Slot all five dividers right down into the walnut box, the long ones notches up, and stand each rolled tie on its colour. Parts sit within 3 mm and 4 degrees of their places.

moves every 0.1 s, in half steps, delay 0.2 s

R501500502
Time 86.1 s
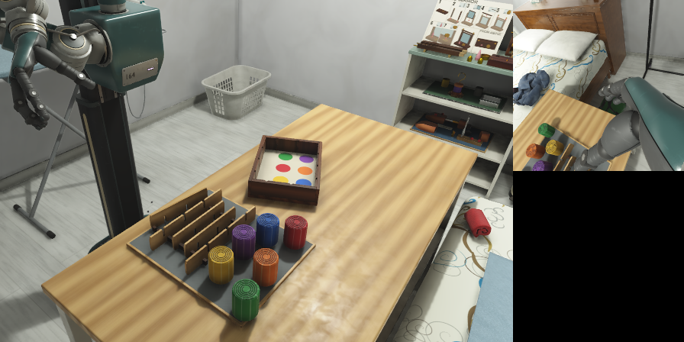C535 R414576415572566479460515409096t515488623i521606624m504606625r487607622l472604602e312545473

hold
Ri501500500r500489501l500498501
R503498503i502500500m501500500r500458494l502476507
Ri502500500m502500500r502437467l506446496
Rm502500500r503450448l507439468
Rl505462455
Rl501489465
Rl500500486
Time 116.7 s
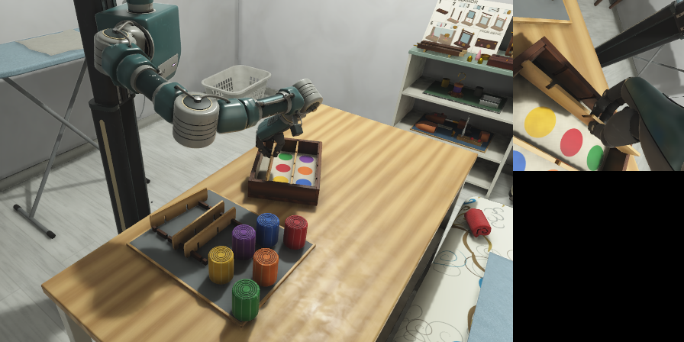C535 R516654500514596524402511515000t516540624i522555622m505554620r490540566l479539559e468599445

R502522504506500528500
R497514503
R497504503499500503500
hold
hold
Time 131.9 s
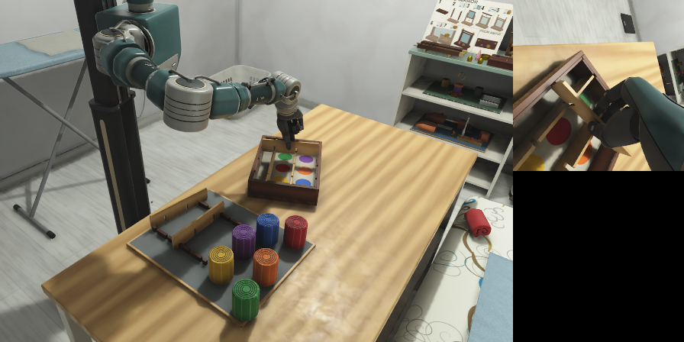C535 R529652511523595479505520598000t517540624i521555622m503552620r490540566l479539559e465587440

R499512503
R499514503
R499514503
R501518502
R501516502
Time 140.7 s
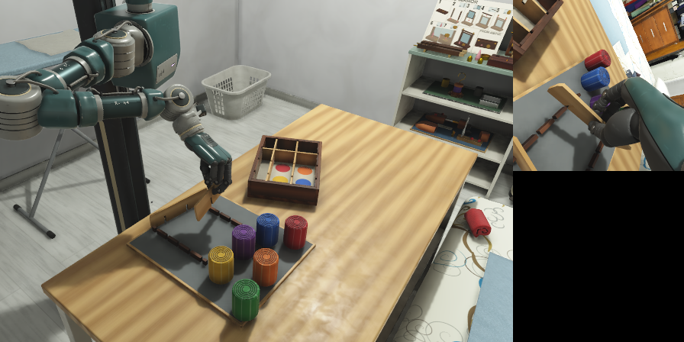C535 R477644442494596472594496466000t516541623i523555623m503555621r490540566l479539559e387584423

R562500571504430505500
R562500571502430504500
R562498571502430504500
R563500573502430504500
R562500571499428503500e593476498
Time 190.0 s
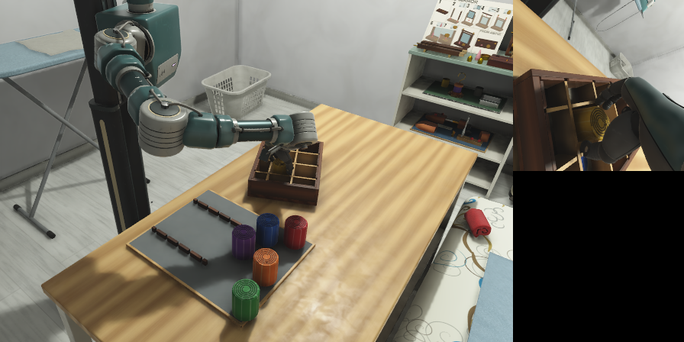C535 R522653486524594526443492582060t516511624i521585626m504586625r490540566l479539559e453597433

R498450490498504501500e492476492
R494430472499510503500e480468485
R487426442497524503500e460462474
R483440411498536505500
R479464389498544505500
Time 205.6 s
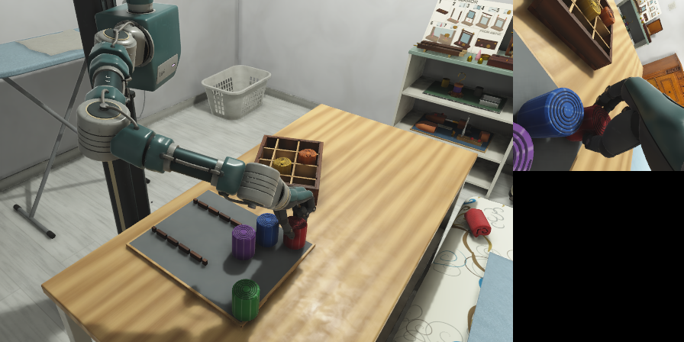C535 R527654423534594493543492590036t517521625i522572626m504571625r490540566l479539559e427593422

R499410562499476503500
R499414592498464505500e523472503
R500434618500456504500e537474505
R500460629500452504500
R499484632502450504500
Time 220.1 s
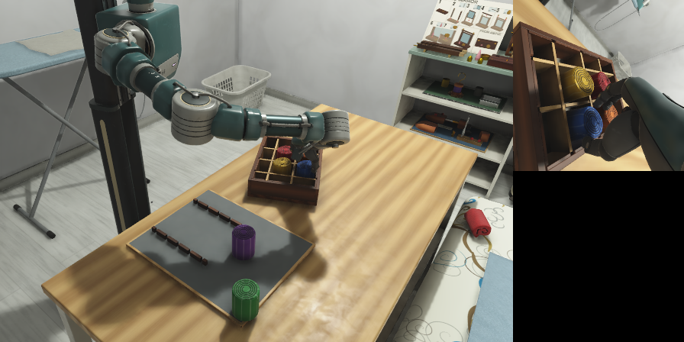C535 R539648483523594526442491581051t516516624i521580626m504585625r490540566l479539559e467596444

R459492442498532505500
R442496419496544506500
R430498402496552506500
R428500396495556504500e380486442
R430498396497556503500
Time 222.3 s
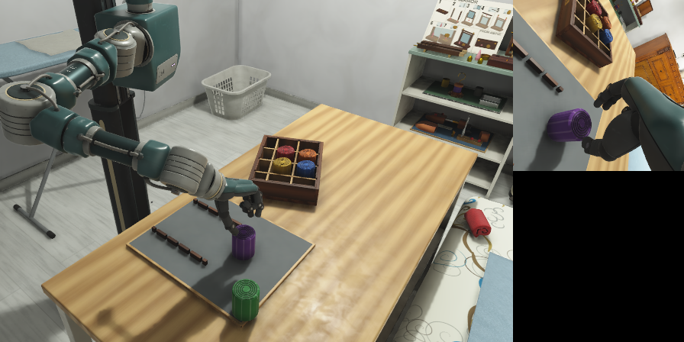C535 R496644414532594488558491581054t516514624i522581626m504585625r490540566l479539559e394585421

R500542504
R500540504
R499528503
R499516503
hold
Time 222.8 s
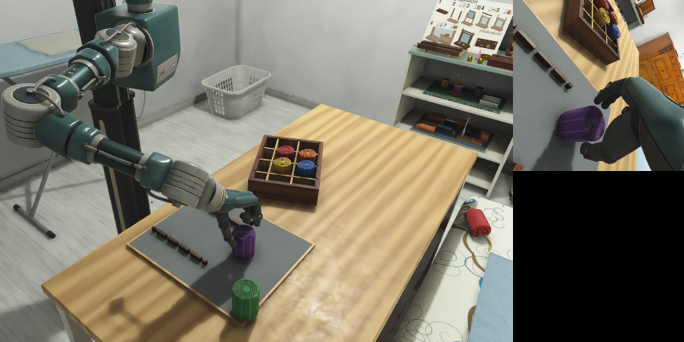C535 R496652414532594487558491581062t515508624i523585626m507586625r490540566l479539559e396587421

hold
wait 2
Rt501510500i498494500m497493500
Rt502515500i498490500m497492501
Ri498491500m498492500
Ri499491500m500492500
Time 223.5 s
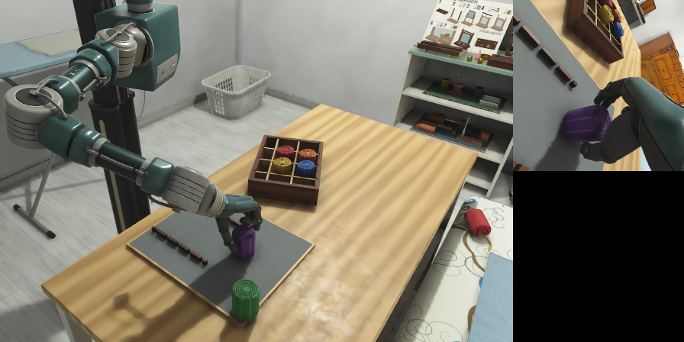C535 R496655414532594487558491581059t515510624i523584626m506585625r490540566l479539559e396587421

Ri500492499m500492499
hold
Ri500496500m500496500
hold
hold
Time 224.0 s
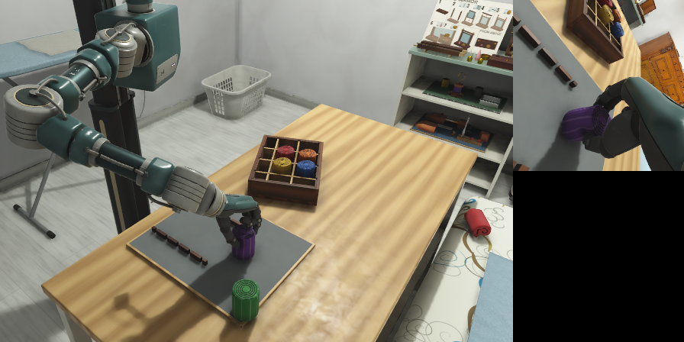C535 R496655414532594487558491581037t517520625i521573625m504572625r490540566l479539559e396587421

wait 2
R500490504
R501476508500498500500
R512448527499492503500
R525424552499482503500
R544406585500470504500e541492493
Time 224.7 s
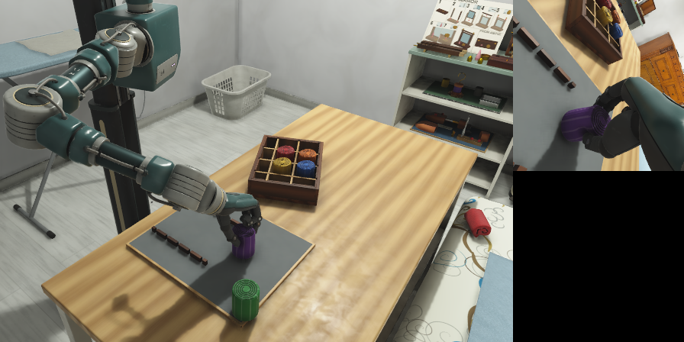C535 R496654414532594488558491581035t517521624i521572626m504571626r490540566l479539559e396587421

R555404609501462506500e566492491
R564408625501458506500e588492492
R563422627501456506500e597494496
R563448627502456504500
R561474628501456502500
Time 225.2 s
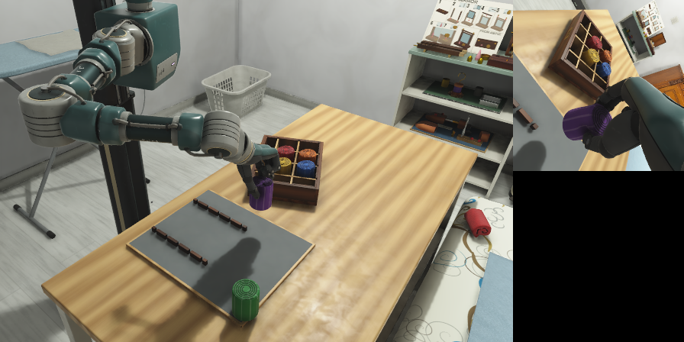C535 R505634433530595495538493592035t517521624i521571626m504570626r490540566l479539559e408585420

R561492628503456501500
R561498628503456501500e620502530
R562500630502456499500
R562498630503456497500
R561498628503454497500e622508564
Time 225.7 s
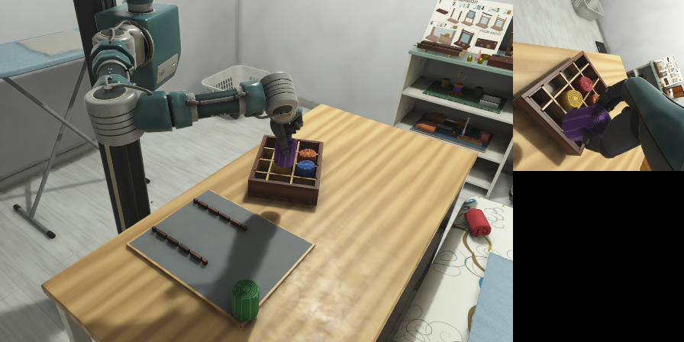C535 R523625469527596508496493600035t517521624i521571626m504570626r490540566l479539559e437585424

R562504626503456497500t500502500e619506576
R560516626504458494500e612512586
R555532620504460494500e600524593
R542558595502468495500e579534583
R529568566502478495500e553538564
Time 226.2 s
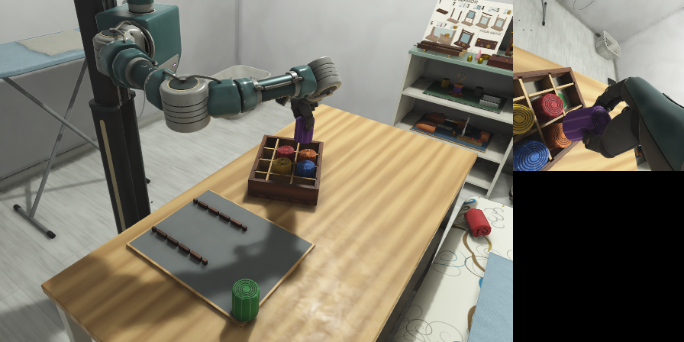C535 R539626501524595520458492590034t517521625i521571626m504570626r490540566l479539559e467587442

R513558534501488497500e525530537
R504534514e510518517
R500514504
hold
hold
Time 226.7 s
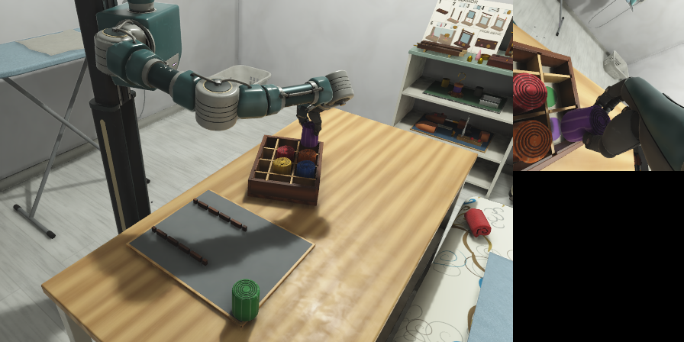C535 R546639516522594525442492581034t517521625i521571626m504570626r490540566l479539559e479594456

hold
hold
hold
hold
R498502501
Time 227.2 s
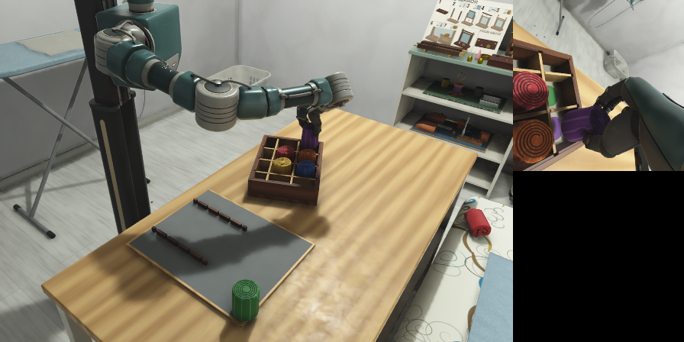C535 R546640517522594525442492581034t517521625i521571626m504570626r490540566l479539559e479594456

R500506500502500499500
R500518500
R498528501
R497538503
R497540503
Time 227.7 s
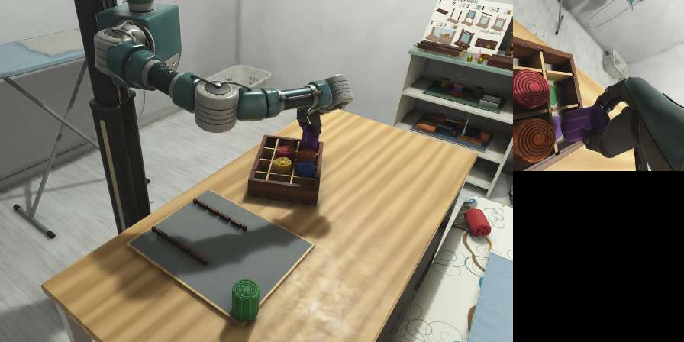C535 R546642516523594526442491581034t517521625i521571626m504570626r490540566l479539559e478595456

R497540503
R499534503
R499524503e502504505
R499512503e504500505
R498502501
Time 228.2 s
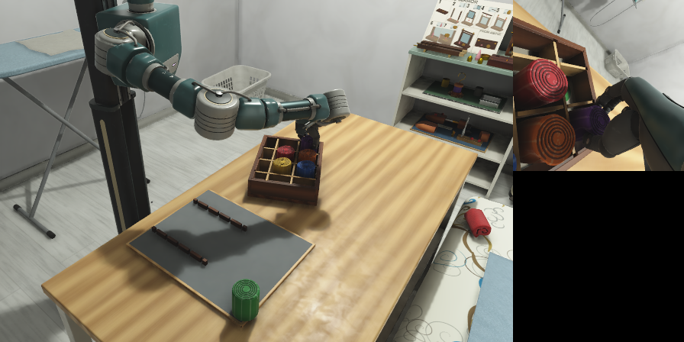C535 R546652516523594526442491581034t517521625i521571626m504570626r490540566l479539559e478601457

hold
hold
hold
Rt499492500i500507500m500507500
Ri500508500
Ri500508500m500508500
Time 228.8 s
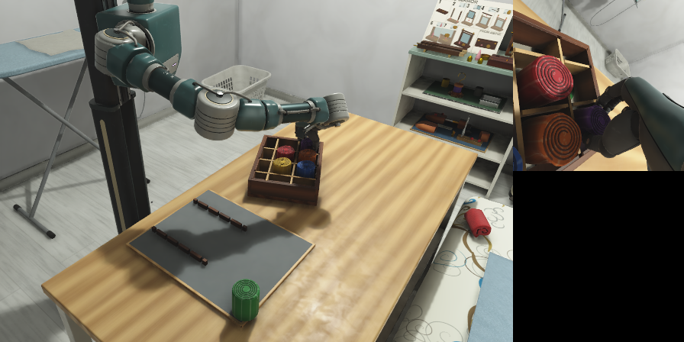C535 R546654516523594526442491581034t517521625i521571626m504570626r490540566l479539559e478601457

Ri500508500m500508500
Ri500507500m500508500
hold
R499500503
hold
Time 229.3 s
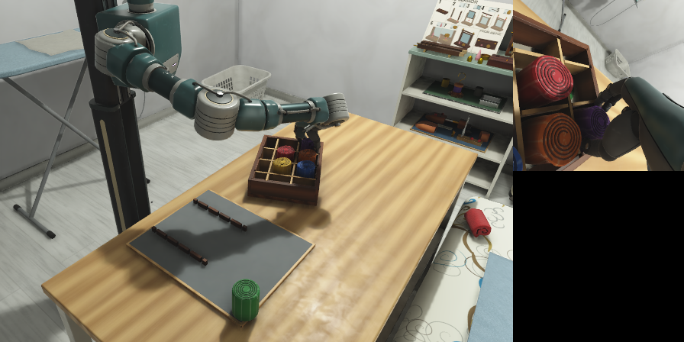C535 R546653516523594526442491581054t516514625i521584626m504583626r490540566l479539559e478601457

Rt500499500
Rt499498500
Rt499498499i500500499
Rt499497499
R499498503
R499490503t498497500
R498478501t498497501
R498460501
R497450497t500501501
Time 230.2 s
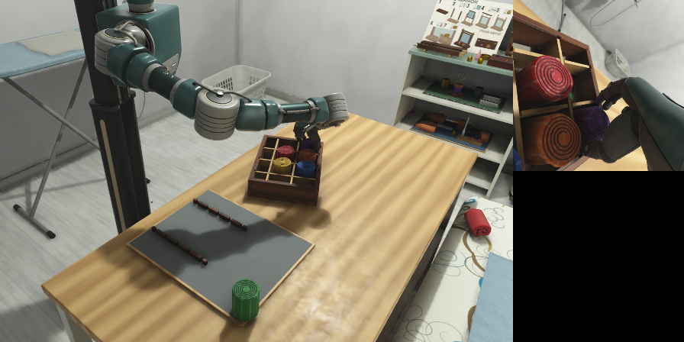C535 R546653516523594526442491581058t516512624i521585625m504585626r490540566l479539559e478600457

R493460484498506501500t501503500
R485478461499514503500
R470494423498524505500e452490440
R459498393497534508500e428486422
R453498374497540508500t501500500e413488418
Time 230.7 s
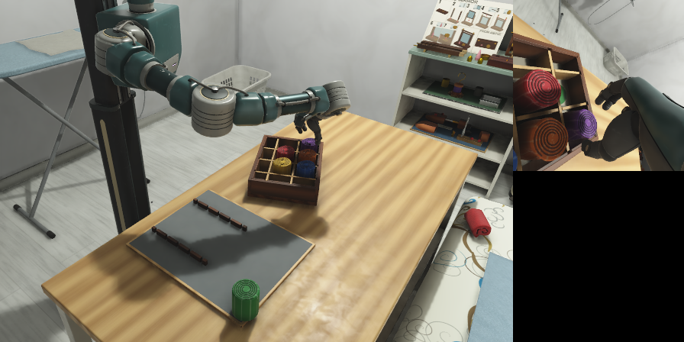C535 R545644512523594525446492584058t515513625i521586625m504585626r490540566l479539559e476597453

R451498371497544508500e408490425
R451498369496544506500
R451498369496544506500
R451500369495544504500
R452500368495544504500e406484461
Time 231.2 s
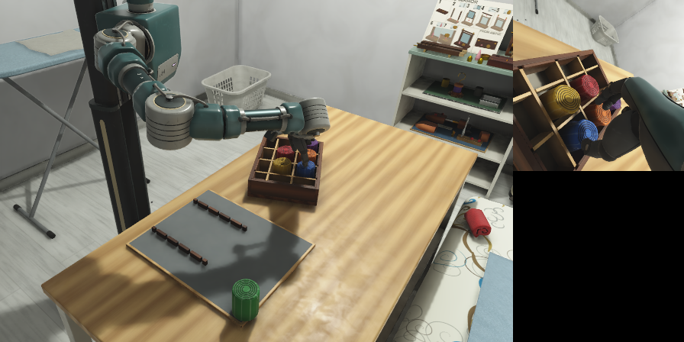C535 R534644481524596514478491597057t516513624i521586625m504585626r490540566l479539559e454594433

R452500366496544502500e414484468
R452498366496544502500e417484476
R451498369496544500500
R451498369496544500500
R451498369497544497500
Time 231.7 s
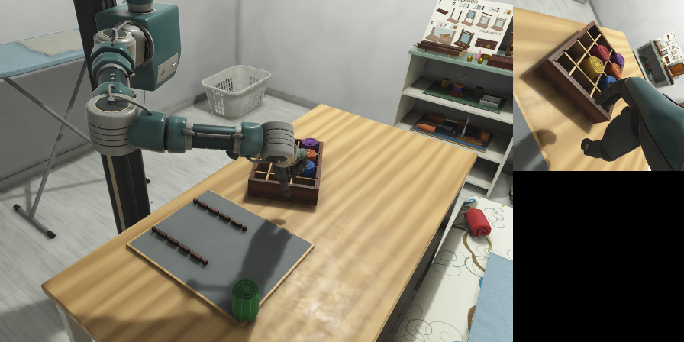C535 R522644446525597502517493598057t516513624i521586625m504585626r490540566l479539559e430590422

R451500369497544497500
R451498369496544495500
R451500369496544495500
R452498368497544493500e467492499
R452500372497542493500e478490499
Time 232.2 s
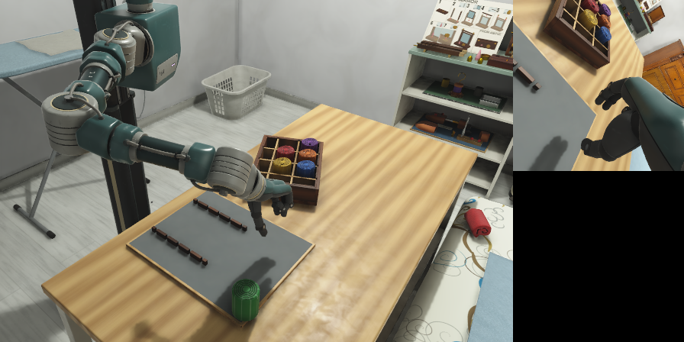C535 R510644411525596490553495584057t516513624i521586625m504585626r490540566l479539559e413589420

R457498383497538493500
R463498402497532493500
R473498435498522495500
R485498467497512497500
R494498492497506499500
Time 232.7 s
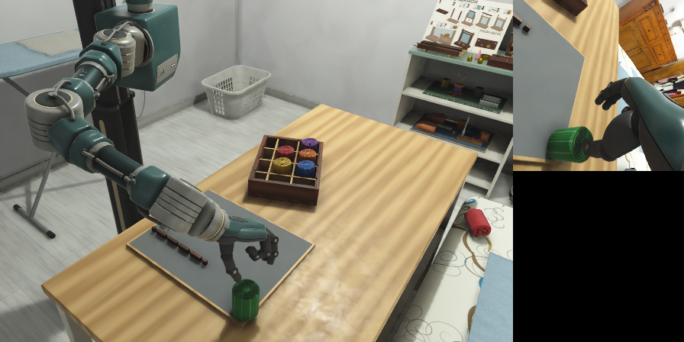C535 R499644379526594480579491561057t516513624i521586625m504585626r490540566l479539559e407588420

R498498501
hold
hold
hold
hold
R500496504
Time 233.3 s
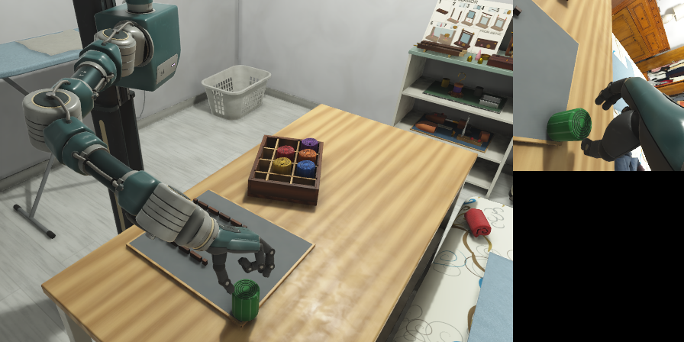C535 R497644374526594477582491556057t516513624i521586625m504585626r490540566l479539559e406588420

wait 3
R499502503t499495500i502500501m502501500
R499508503
R499522503i502500500
R498532505t500498500
R498540505
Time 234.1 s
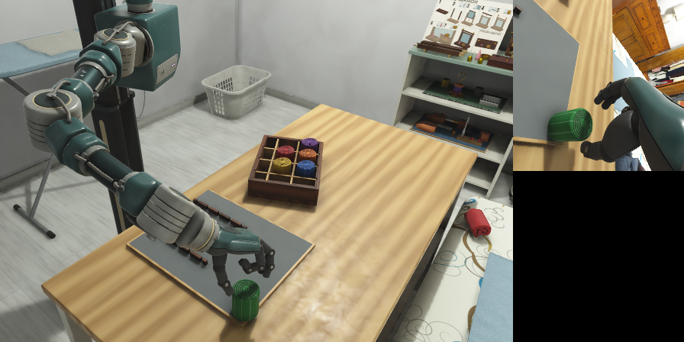C535 R497645374526594477582491556062t515509625i523586626m506586626r490540566l479539559e406588420

R497538503500500500500
R499528503
R499514503
hold
hold
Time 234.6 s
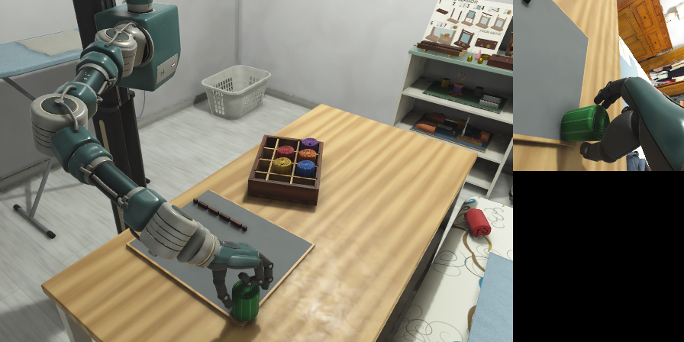C535 R497654374526594477582491556063t515508625i524586625m506586626r490540566l479539559e408591420

R499498503
hold
Rt501508500i497493500m498493500
Rt502515500i498492500m498492500
Ri498492500m498492500
Ri500492500m500492500
Ri500492500m500492500
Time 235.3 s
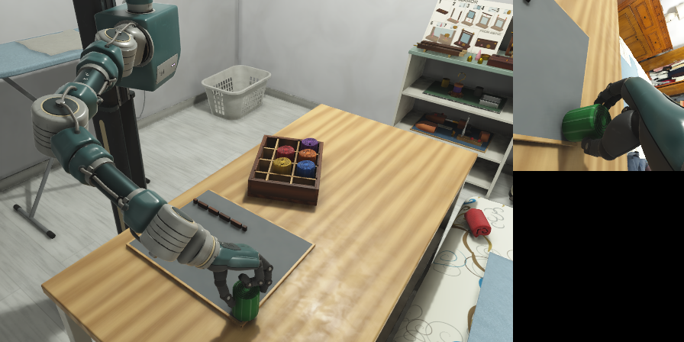C535 R498655374526594477582491556047t516518625i522579625m504580626r490540566l479539559e408591420

Ri500493500m500493500
hold
hold
Rm500498499
hold
hold
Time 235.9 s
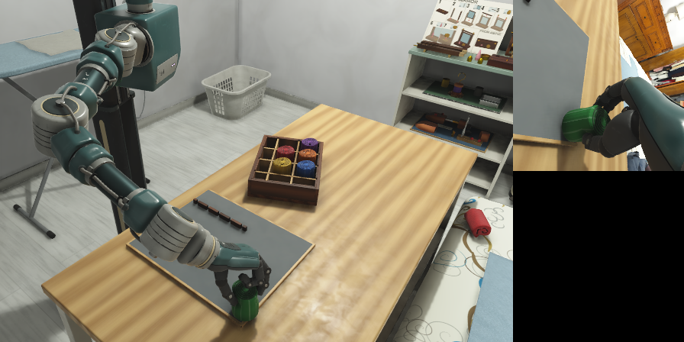C535 R498655374526594477582491556036t517521625i521572626m504571626r490540566l479539559e408591420

R498488505
R500476511
R506448532
R513422558
R519408592
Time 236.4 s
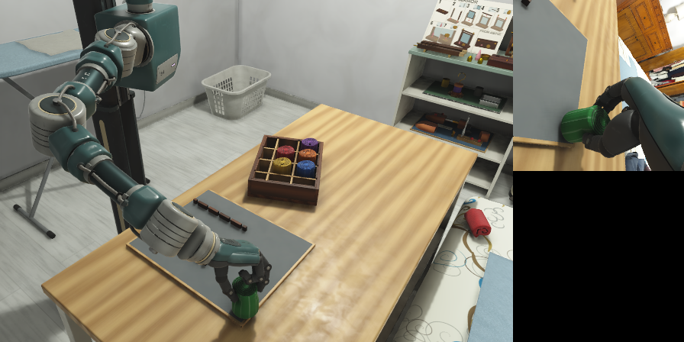C535 R498653374526594477582491556035t517521625i521571626m504571625r490540566l479539559e407590420

R525412620
R530434636500498500500
R531460639
R531484639500500500500
R529494640500500500500
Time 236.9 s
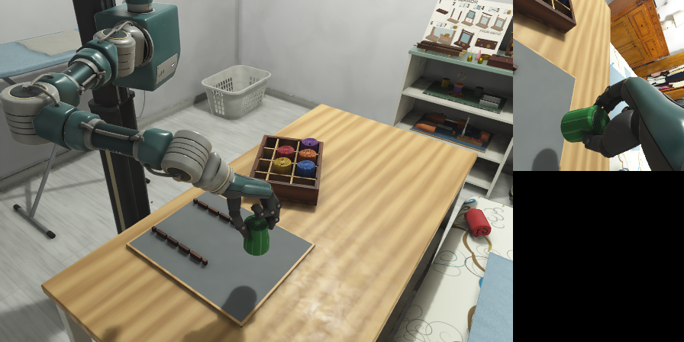C535 R503634398526594477582491557035t517521625i521571626m504571625r490540566l479539559e397585421

R530498642
R530498642e530502493
R530500642e542500492
R530498642
R530498642
